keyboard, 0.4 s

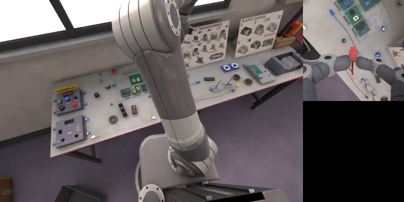R 113 499 604, -9 100 4, 31 -1 95, 7, tips 0 -16 159, 30 93 177, 0 14 161, -30 93 177. Base. Camera 851, 0 87 50, 100 0 0

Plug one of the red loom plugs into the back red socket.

> a62 f41 w27 q8 l12 x7 thumb 0 1 -1 middle 0 -1 -1 ring 0 2 -1
